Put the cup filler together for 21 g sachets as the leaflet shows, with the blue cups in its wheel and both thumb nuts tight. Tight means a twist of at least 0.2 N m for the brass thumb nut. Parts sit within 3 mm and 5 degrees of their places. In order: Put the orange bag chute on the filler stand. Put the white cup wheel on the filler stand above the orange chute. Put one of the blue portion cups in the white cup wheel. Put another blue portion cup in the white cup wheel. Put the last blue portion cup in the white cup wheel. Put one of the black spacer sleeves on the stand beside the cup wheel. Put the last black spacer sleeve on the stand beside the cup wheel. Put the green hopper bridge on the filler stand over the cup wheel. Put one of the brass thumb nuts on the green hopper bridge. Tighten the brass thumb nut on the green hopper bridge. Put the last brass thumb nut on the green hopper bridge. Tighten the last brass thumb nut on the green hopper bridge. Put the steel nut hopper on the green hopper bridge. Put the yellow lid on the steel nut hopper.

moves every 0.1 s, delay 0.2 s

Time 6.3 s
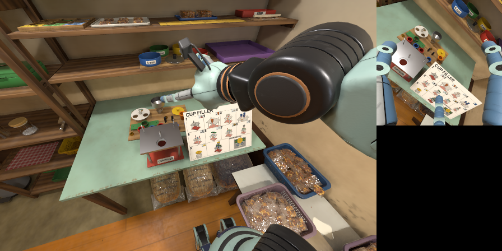C546 R502546329458549576585493552142t500418647i571541647m429541647e579517211 E488547

hold
E491498
E472494
E453490
E449489
E463492
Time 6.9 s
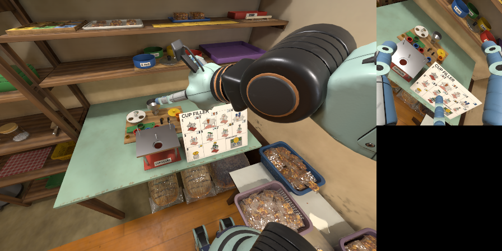C545 R493546329451549572580493560142t500418647i571541647m429541647e580517218 E483546

hold
hold
hold
hold
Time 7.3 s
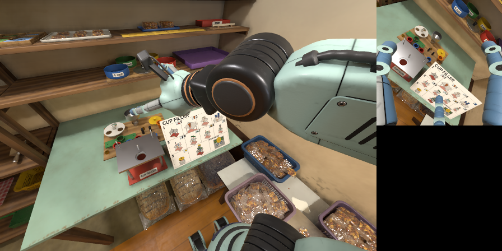C544 R480547327442549565572493569142t500418647i571541647m429541647e581517228 E476544

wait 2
R500499500
R500493500e500494500
R500485500e500486499
R499477501e499480499
R499474502501500500500e499479499
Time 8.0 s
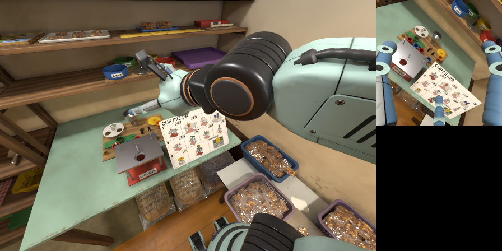C544 R480546327442549565572493569142t500418647i571541647m429541647e581517229 E476544

R500474501e499480499
R500478500e498481498
R500486500499500500500e498483498
Re498487498
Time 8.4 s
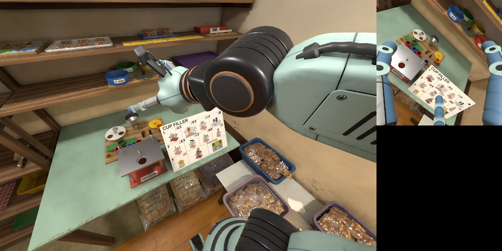C544 R480545328442548566572492569142t500418647i571541647m429541647e580518228 E476544

R500500500499500500500
R501502501
hold
hold
